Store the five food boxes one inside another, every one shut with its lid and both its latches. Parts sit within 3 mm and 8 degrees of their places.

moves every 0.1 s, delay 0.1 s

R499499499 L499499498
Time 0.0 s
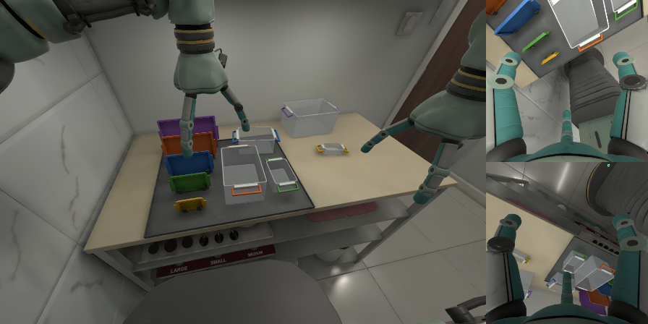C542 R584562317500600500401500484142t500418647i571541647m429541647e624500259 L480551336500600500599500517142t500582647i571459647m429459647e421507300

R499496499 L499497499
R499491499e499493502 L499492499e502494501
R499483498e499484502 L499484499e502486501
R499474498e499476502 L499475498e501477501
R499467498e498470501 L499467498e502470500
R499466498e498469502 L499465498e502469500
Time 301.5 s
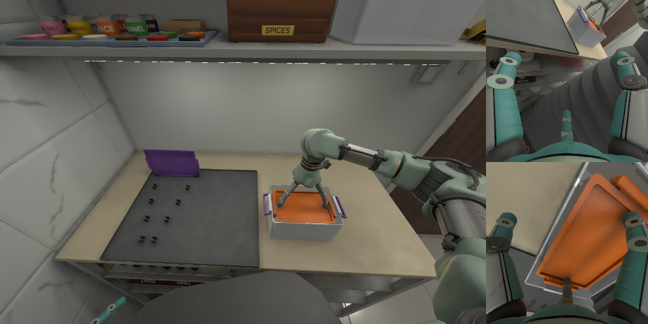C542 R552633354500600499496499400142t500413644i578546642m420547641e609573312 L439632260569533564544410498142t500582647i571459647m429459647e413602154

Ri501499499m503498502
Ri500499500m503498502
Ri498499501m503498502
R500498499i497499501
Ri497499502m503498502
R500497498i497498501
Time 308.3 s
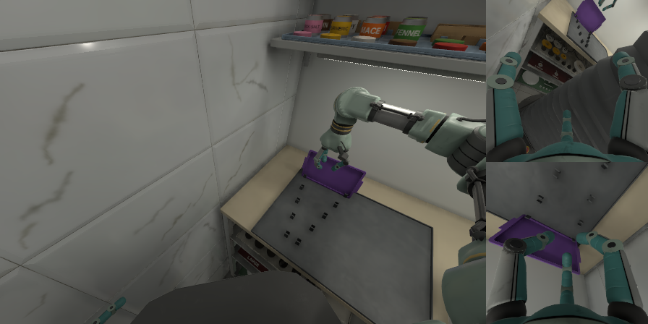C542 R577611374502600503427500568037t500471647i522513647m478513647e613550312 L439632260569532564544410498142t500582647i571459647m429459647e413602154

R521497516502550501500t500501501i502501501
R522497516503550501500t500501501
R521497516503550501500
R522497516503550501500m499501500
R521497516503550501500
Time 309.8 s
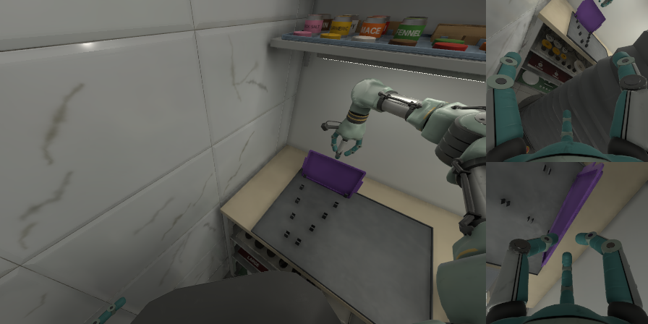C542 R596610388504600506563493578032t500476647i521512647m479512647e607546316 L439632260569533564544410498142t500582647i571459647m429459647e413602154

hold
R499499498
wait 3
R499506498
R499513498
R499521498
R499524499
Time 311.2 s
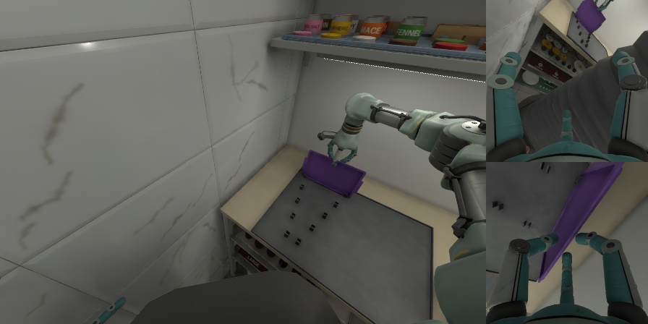C542 R595621388504600505563493578032t500476647i521512647m479512647e606551317 L439632260569533564544410498142t500582647i571459647m429459647e413602154

R499499498
hold
hold
Rt500505500i495497500m505497500
hold
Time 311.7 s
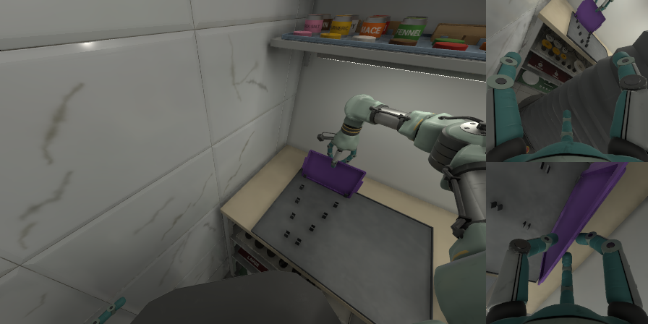C542 R595621388504600505562493578032t500476647i521512647m479512647e606551317 L439631260569533564544410498142t500582647i571459647m429459647e413602154

Rt500505500i495497500m505497500
Rt500505500i495497500m505497500
Rt500505500i495497500m505497500
Rt500505500i495497500m505497500
Rt500505500i495497500m505497500
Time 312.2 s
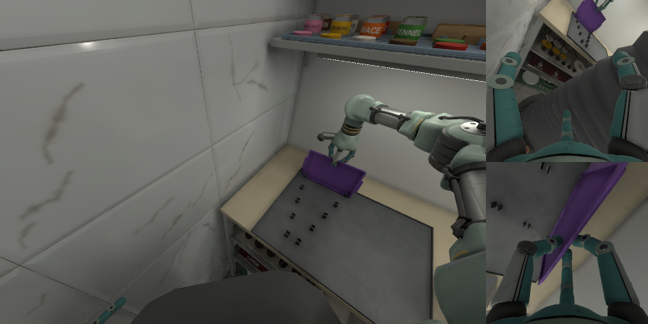C542 R595621388504600505562493578014t500485647i513507647m487508647e606551317 L439631260569533564544410498142t500582647i571459647m429459647e413602154

Rt500505500i495497500m505497500
Rt500505500i495497500m505497500
Rt500500499i494497499m506497499
Rt500503498i496497497m504497497
Rt500506497i493495495m507495495
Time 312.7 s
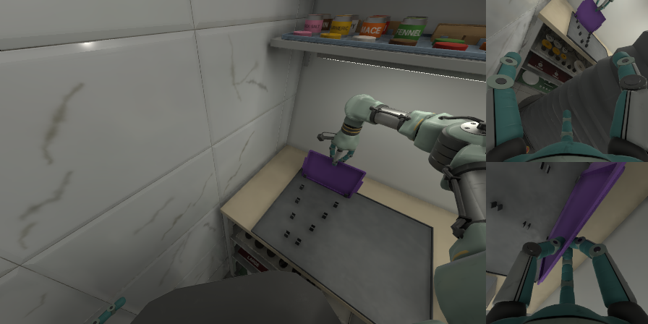C542 R595621388504600505562493578003t500488647i507505648m493505648e606551317 L439631260569532564544410498142t500582647i571459647m429459647e413602154

Rt500510495i489493492m510493492
Rm510493493
Rt500509495
Rt500509496
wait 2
R500492499
R500485499
R499477499
R499472499
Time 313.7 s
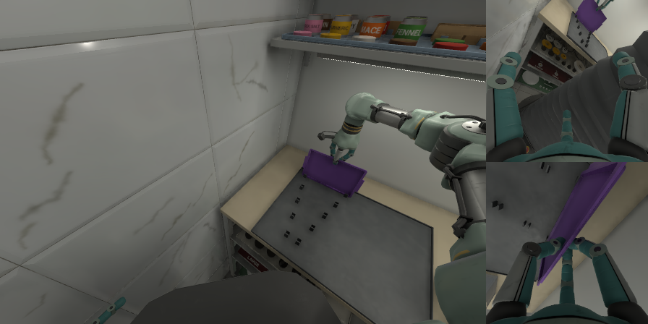C542 R595620388504600505562493578001t500490646i506504646m494504646e606550316 L439631260569533564544410498142t500582647i571459647m429459647e413602154

R499469498
R500470499
R500478499
hold
hold
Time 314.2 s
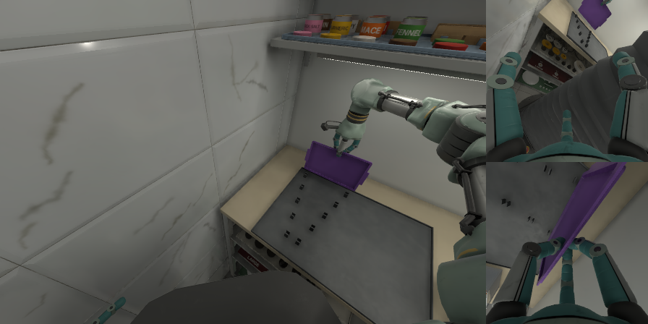C542 R595609388504600506562493578001t500490646i506504646m494504646e607546316 L439631260569532564544410498142t500582647i571459647m429459647e413602154

hold
hold
R495498495500491499500t500514493i484490489m516490489
R490497490499481499500t500519489i478487483m522487483
R484497484498466498500
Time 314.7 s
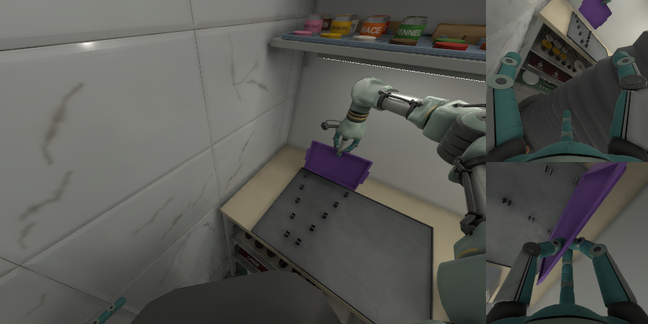C542 R595609388504600505559493580000t500490646i506504646m494504646e607545316 L439631260569533564544410498142t500582647i571459647m429459647e413602154

R479497480498454497500
R475497477497445497500i478486483
R473497475497441497500
R473497474497440497500e508502494
R473496474497440497500
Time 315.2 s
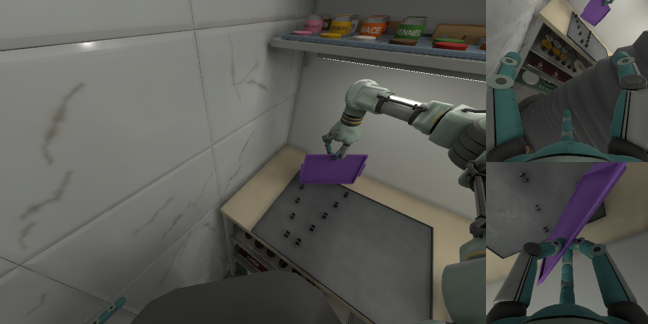C542 R587608381505600505506494600000t500491646i505504646m495504646e611546313 L439631260569533564544410498142t500582647i571459647m429459647e413602154

R474496475498440496500
R474495475498441496500
R477493476500442494500
R481490478502444492500
R485488479505446490500
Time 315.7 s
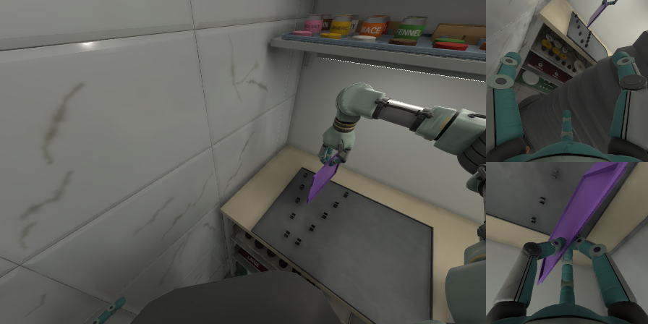C542 R577607372506600507432499573000t500491646i505504646m495504646e614547310 L439631260569533564544410498142t500582647i571459647m429459647e413602154

R488486481508449490500
R491485482510452489500
R493484484511454489500
R495485487512456488500
R495487491513458487500
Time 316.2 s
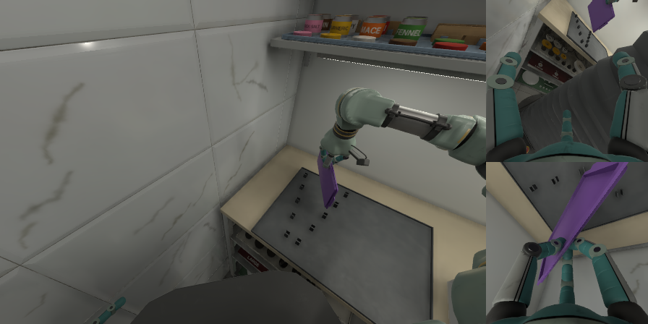C542 R572602365510596525401508506000t500491646i505504646m495504646e619549305 L439631260569532564544410498142t500582647i571459647m429459647e413602155

R497491496514460486500
R497494501514461485500
R498498508515463484500
R499502515516466482500
R499505521517468481500
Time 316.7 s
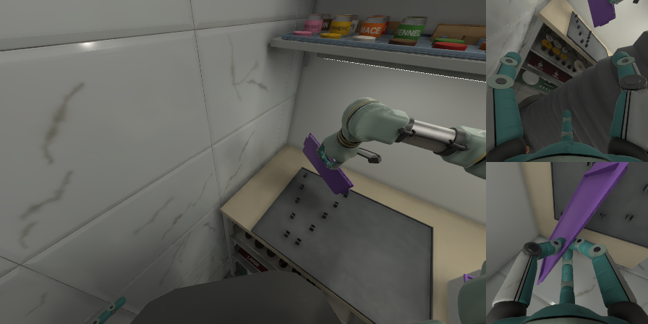C542 R571599366508588548415531458000t500491646i505504646m495504646e624552299 L439631261569532564544410498142t500582647i571459647m429459647e413602155

R500508525518471480500
R500510527518472479500
R501511528519474477500e501515497
R501511528519475476500e499514499
R501511528519477474500e499513500
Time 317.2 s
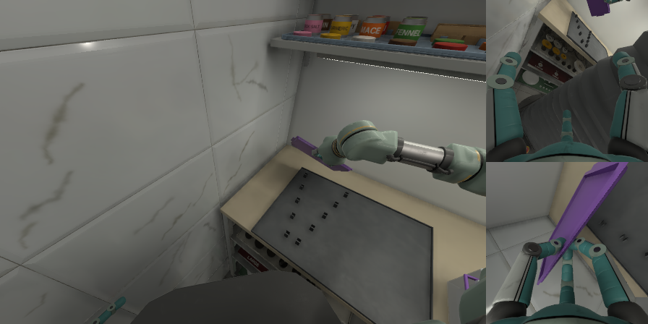C542 R571602376508573568445560442000t500491646i505504646m495504646e625559297 L439632260569533564544410498142t500582647i571459647m429459647e413602155

R500511528518478474500
R500511527518479474500
R500509523515483478500
R500507517512486483500
R500503510508492489500
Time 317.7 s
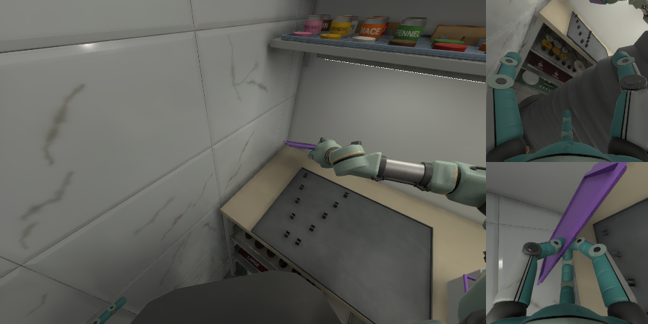C542 R572607388506551586490586450000t500491646i505504646m495504646e625564298 L439632260569533564544410498142t500582647i571459647m429459647e413603155

R500500504
hold
hold
hold
hold
B495499495
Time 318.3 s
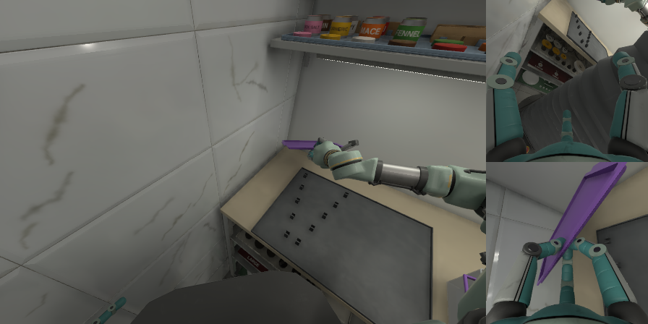C542 R572608390505546589499589454000t500491646i505504646m495504646e624566298 L439632260569532564544410498142t500582647i571459647m429459647e413603155

B486497486
B475496475
B465494465
B455493456
R501497496501499500500 B447492448
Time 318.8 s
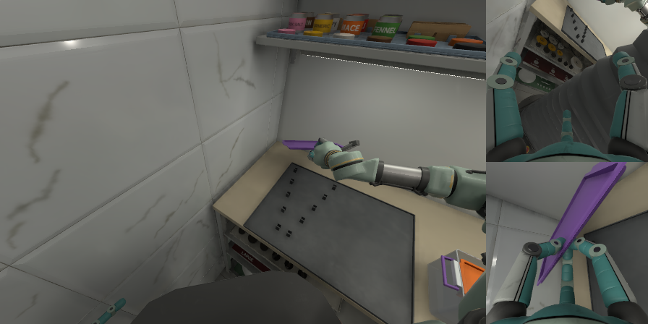C543 R572608389505546589499589454000t500491646i505504646m495504646e627566291 L439632259570533564544410498142t500582647i571459647m429459647e414602151

B440492442
B435491436
B431490432
B429490430
B428491430
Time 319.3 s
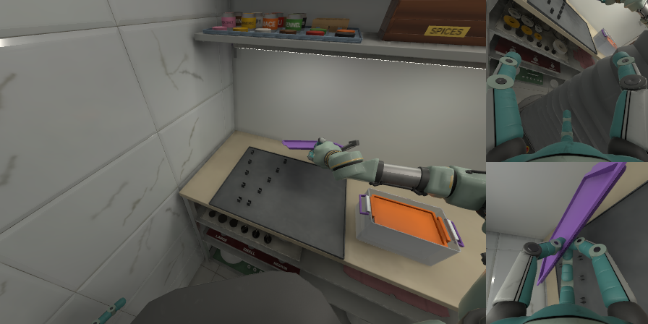C542 R572608390504546589499589454000t500491646i505504646m495504646e624566297 L439632260569533564544410498142t500582647i571459647m429459647e413602154

B430491431
B433491434
B438491439
B444492445
B451493452
